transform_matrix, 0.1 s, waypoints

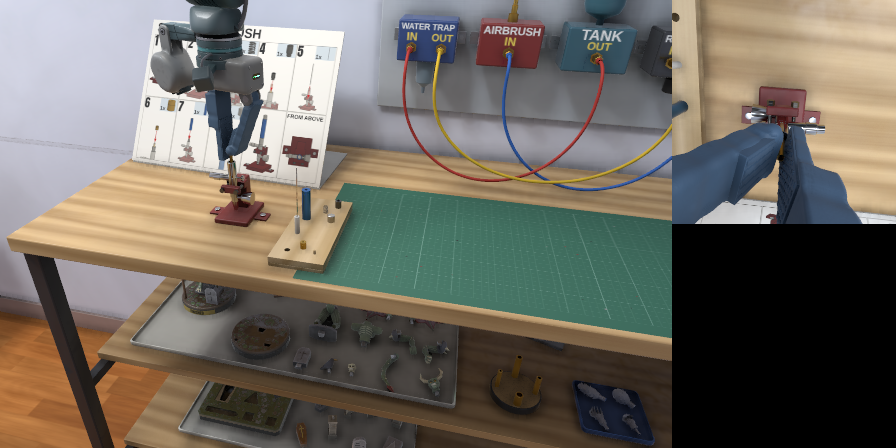R 636 43 123, 0 1 -100, -7 100 1, 4. Camera 72 -469 417, 76 42 -50, 49 -87 1
matrix: -0.998 -0.066 0.000 0.636 -0.066 0.998 0.010 0.043 -0.001 0.010 -1.000 0.123; gripper: 0.004

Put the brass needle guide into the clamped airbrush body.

matrix: -0.998 -0.066 0.001 0.636 -0.066 0.998 0.010 0.043 -0.002 0.010 -1.000 0.116; gripper: 0.000
